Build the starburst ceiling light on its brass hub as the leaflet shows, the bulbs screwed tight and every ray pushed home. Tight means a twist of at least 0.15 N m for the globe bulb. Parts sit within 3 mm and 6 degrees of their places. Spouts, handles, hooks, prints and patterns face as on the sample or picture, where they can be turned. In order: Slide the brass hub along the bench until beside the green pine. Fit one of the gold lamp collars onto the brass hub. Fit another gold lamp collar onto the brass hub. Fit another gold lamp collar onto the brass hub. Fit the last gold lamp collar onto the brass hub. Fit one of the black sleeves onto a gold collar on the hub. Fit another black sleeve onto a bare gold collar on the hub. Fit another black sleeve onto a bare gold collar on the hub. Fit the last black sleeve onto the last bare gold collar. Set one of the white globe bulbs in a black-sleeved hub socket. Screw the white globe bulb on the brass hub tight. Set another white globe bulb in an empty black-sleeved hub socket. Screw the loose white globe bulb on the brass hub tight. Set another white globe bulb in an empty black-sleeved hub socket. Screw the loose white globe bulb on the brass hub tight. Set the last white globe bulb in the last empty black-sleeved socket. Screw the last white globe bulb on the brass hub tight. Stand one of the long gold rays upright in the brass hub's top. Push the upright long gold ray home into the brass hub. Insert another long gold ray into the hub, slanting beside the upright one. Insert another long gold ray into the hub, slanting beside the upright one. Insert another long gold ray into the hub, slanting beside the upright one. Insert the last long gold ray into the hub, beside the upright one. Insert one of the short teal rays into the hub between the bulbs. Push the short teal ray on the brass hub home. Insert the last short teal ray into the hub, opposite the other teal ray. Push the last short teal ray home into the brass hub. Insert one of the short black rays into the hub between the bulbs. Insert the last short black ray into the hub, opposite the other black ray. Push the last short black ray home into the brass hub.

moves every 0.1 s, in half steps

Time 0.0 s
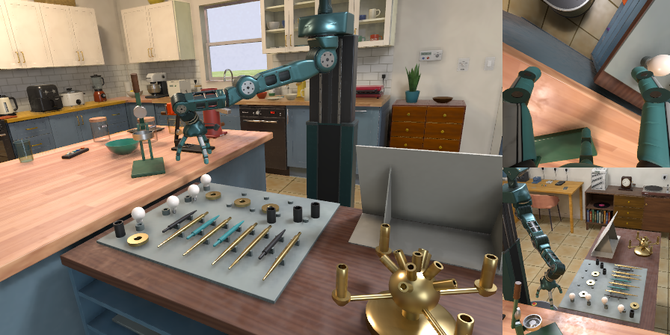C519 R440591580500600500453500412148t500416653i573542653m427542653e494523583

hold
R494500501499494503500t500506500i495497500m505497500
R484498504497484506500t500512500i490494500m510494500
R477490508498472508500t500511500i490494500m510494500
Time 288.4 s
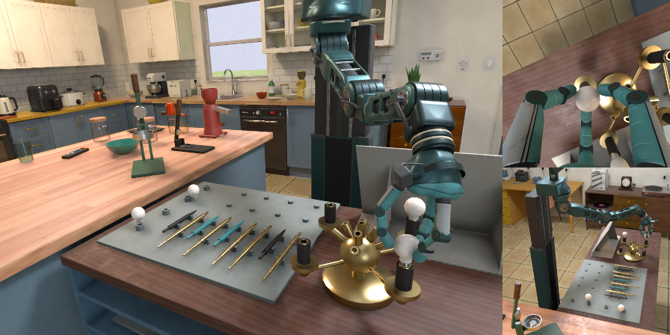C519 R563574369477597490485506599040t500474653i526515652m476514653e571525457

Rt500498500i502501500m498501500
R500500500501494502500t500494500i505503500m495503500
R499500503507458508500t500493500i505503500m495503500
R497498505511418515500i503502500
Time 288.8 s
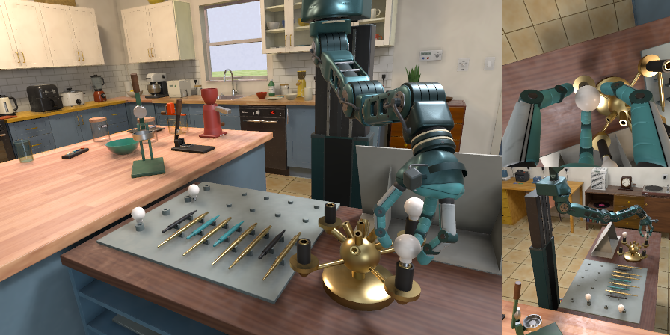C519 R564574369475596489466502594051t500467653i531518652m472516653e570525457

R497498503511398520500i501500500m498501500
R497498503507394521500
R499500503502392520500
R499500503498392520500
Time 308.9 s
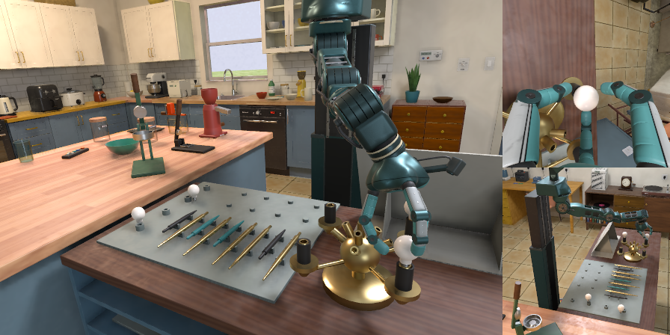C519 R563574369502587450415475454053t500466653i530517653m470517652e556517455

Rt500502500i498499500m501499500
Rt500505500i495497500m504497500
Rt500505500
Rt500505500i495497500m504497500
Rt500505500i495497500m504497500
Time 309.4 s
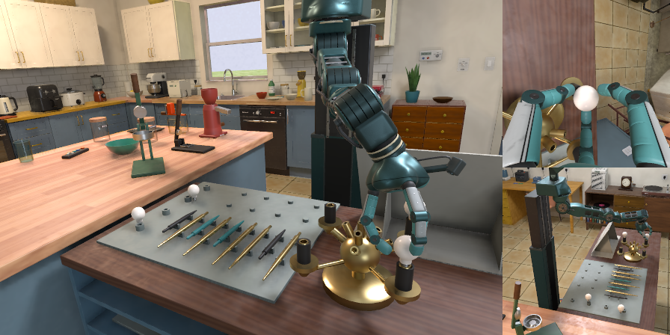C519 R563574369502587450415475454042t500471653i525514653m474515652e556517455

Rt500505500i495497500m504497500
Rt500500499i499500500m504497500
R499500498500504500500t500502499i497498498m501499499
R501502497500524500500t500507497i491495496m506496497
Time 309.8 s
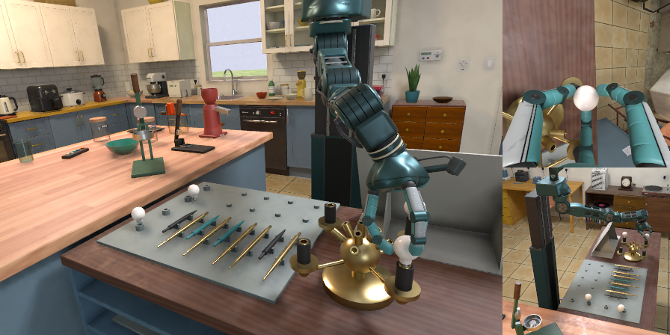C519 R563574369501587450414475455039t500472653i524514653m477513653e556517455

R504500499498546501500t500512496i487492494m511494495
R504500501498560501500
R506500500500574500500t500509497i490494496m509495496
R506500498500586500500
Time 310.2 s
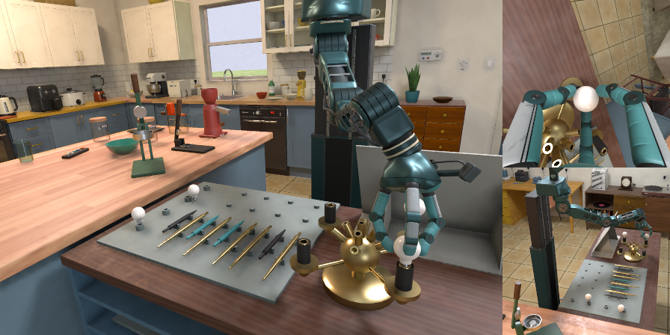C519 R563574369481587454403475493036t500473652i522513652m477513652e562530460

R506500498500592500500
R506500498500590500500i489493496
R505500496498578501500
R503500497498562501500t500511497i487492495m511493496
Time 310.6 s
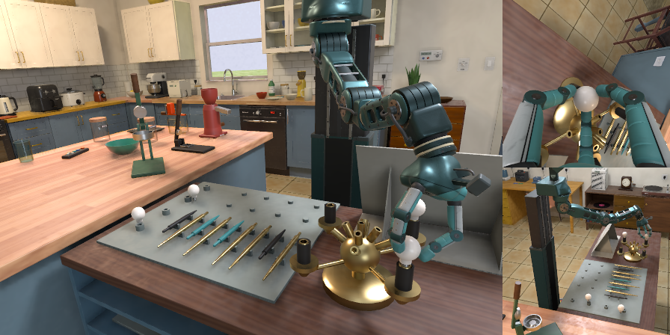C519 R563575369457587474418475551036t500473652i522513653m477513652e571528459

R504498499500552500500t500512496i486491494m513492495
R504500499500544500500t500510497i488493495m510494496
R502500499500526500500m510494496
hold
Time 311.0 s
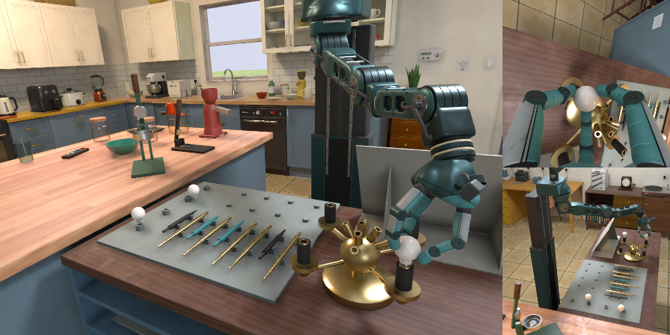C519 R563574369451587488437475574036t500473653i523513653m477513652e575516455

Rt500509497i490493496m509494497
Ri489493495m509494496
Rt500506498i493495497m506496497
Rt500502499i498499499m502499499
Rt500499500i501500500m499500500
Rt500499500i501501500m499501500
Rt500498500i501501500m498501500
